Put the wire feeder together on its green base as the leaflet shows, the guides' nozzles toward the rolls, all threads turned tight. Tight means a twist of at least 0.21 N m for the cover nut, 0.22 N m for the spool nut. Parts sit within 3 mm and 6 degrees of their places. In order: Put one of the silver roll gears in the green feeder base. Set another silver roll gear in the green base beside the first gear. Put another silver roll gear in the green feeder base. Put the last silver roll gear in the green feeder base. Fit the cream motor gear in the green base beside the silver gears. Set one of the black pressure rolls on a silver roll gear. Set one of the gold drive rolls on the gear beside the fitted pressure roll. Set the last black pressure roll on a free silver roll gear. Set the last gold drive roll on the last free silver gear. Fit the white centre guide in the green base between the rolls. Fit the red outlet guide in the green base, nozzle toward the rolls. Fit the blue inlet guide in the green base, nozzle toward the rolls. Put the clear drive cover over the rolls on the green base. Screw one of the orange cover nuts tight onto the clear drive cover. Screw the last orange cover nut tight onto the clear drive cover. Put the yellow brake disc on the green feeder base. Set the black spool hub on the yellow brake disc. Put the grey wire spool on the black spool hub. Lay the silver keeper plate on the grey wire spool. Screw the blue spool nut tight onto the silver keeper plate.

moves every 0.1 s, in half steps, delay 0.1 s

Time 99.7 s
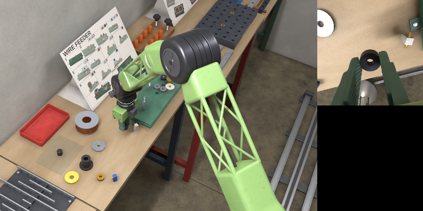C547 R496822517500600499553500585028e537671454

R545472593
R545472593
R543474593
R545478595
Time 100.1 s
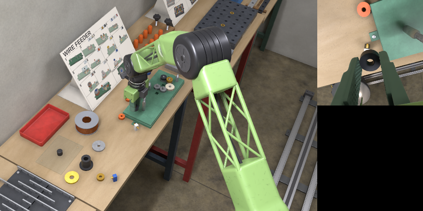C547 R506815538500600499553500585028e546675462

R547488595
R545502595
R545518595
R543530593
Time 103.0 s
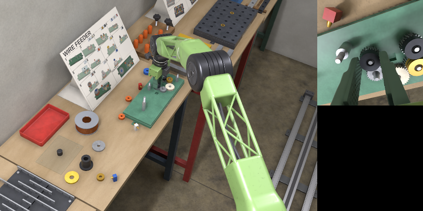C547 R529834591500600500553500585028e561718493

R500502500500500500509
hold
R500500500
hold
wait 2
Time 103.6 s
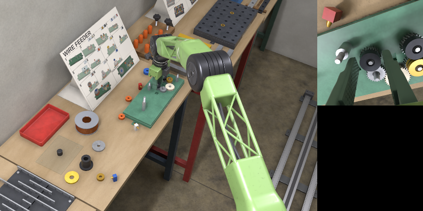C547 R529835591500600500553500585038e561718493

R500484498
R497466494500500500505
R485448468
R473442443
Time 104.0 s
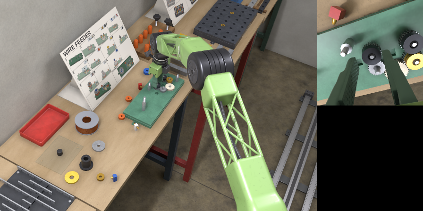C547 R529830589500600500553500585041e561715492

R465436424500498500500
R462444418
R458452414
R457460409500498500500
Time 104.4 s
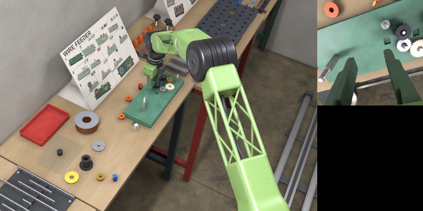C547 R521817572500600500552500585043e557696481

R457478405
R455496403
R455504403498498500500
R453508401
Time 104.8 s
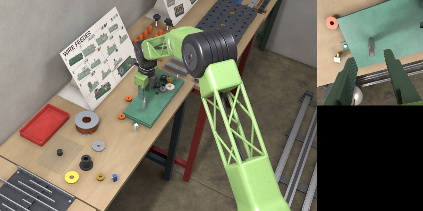C547 R512814551500600501551499586043e552681469

R455514403
R455522403498498500500
R455524405
R455524405
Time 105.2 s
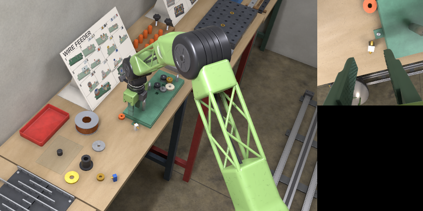C547 R503817529500600500550500587043e544673459

R455524403500498500500
R457524403
R457526405
R455526405498498500500
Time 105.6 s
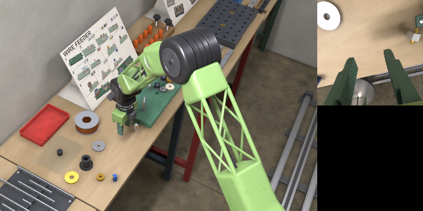C547 R493823508500600501549499587043e535669450

R455524403
R455524403
R455524405500498502500
R455524407
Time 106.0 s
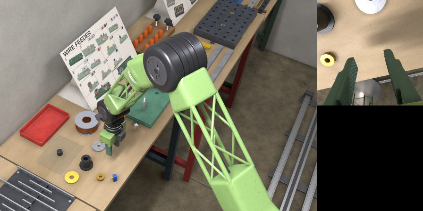C547 R484828486500600500548500588043e525667441

R458526412
R464532420
R477534448
R490532477
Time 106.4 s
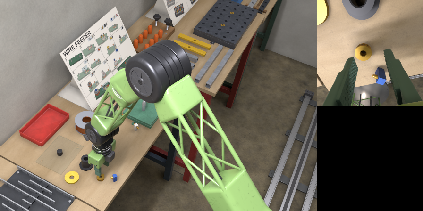C547 R476835468500600501548500588043e515668432

R499522494
hold
R500500500
hold
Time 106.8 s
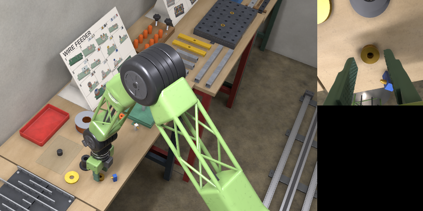C547 R475838466500600500548500588043e512671432

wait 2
R500506500
R500512502
R500518502
R500518500500498500500
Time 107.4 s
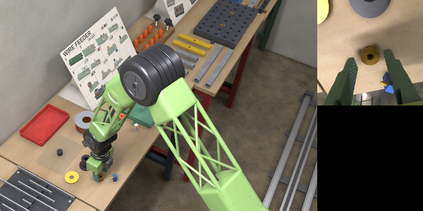C547 R475840466500600500548500588043e511672432

R500516500
R500512500
hold
hold
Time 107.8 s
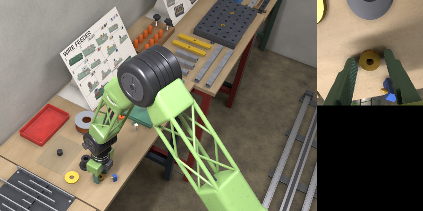C547 R475843466500600500547500588043e510674434

R500500500500500500476
hold
hold
hold
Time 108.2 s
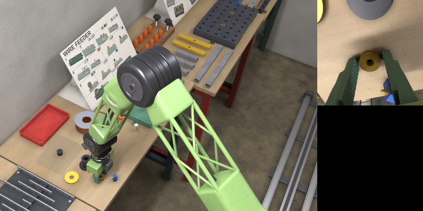C547 R475843466500600500547500588033e510674434

hold
hold
hold
hold
R502484502
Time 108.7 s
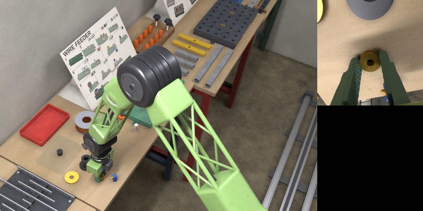C547 R475843466500600500547500588029e510674434

R505466509
R517450532
R530444559
R541448578500498500500
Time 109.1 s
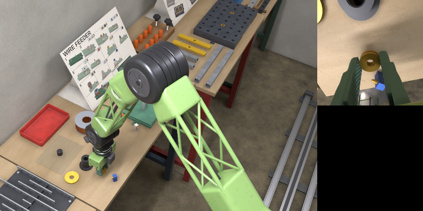C547 R478835471500600500547500588029e514670433

R546458585
R548468589
R549472591500498498500
R549476593
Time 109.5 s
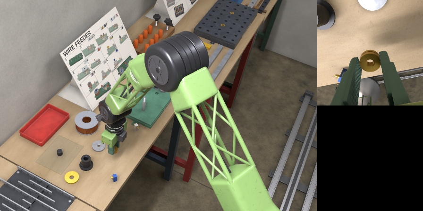C547 R487826491500600500546500589029e526666440

R549478593500498500500
R551476593
R551476593502498500500
R549478593
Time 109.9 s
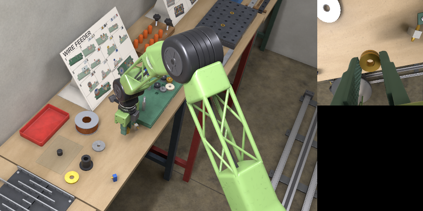C547 R498821511500600499545501589029e537668450

R549478591500498500500
R549478591500498500500
R549478593
R549478593502498500500
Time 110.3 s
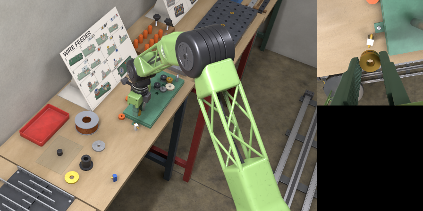C547 R509816532500600499543501590029e546671458

R551480593
R551488593500498500500
R549500595500498500500
R549516593502498500500
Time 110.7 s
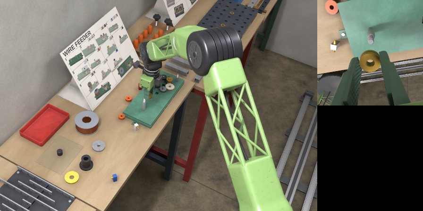C547 R519813553500600499542501591029e555678468

R549528591502498500500
R548536589
R546538587500498498500
R544540583
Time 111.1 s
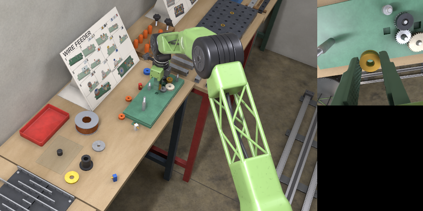C547 R529819573500600499541501591029e561692480

R537542572502498500500
R526542547
R510534521
R502520504
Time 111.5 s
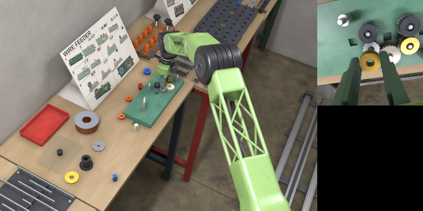C547 R536828587500600500539500592029e565707490

R500506500
hold
hold
hold
R500500500
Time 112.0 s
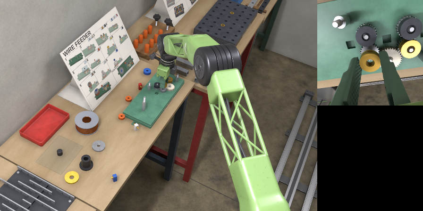C547 R536830587500600500539500592029e565709491

R498504500
R498506500
R500508500
R500510500
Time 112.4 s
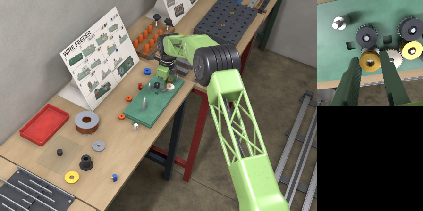C547 R536831587500600500539500592029e565710491

R500512500
R500510500
R500510500
R500510500
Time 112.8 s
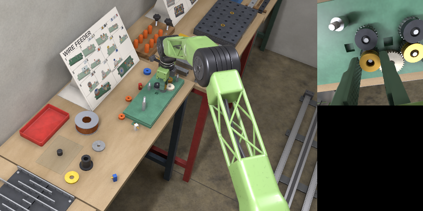C547 R536833587500600500539500592029e565711491

R500510500
R500506500
R500504500
R500502500500500500510
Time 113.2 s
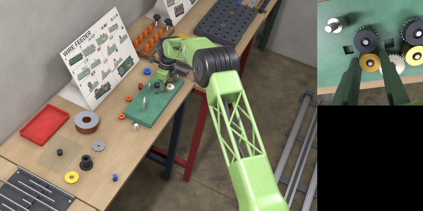C547 R536835587500600500539500592029e565712492

R500502500500500500508
hold
hold
hold
hold
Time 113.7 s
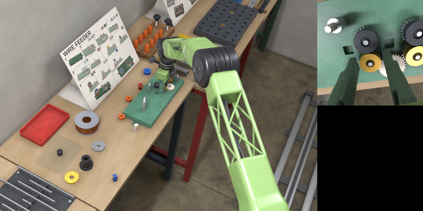C547 R536835587500600500539500592037e565712492

R500486498
R497470494500502500489
R485452472500506500500
R473444451500512500500
